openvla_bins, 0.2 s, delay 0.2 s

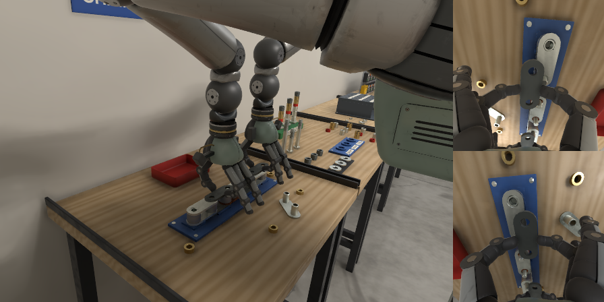R 91 52 834, -3 94 34, 79 23 -56, 27, tips 0 -25 130, 23 87 141, 0 20 131, -23 82 143. L -13 102 694, -3 94 34, -80 -23 56, 27, tips 0 26 130, 23 -93 137, 0 -18 131, -23 -93 137. Base. Camera 415, 6 -93 -36

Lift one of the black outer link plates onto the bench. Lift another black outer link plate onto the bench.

156 136 147 122 130 122 25 128 128 128 128 128 128 128 128 128 128 128 128 130 152 105 123 130 121 23 128 127 127 128 130 129 128 129 127 128 130 129 128 128 128
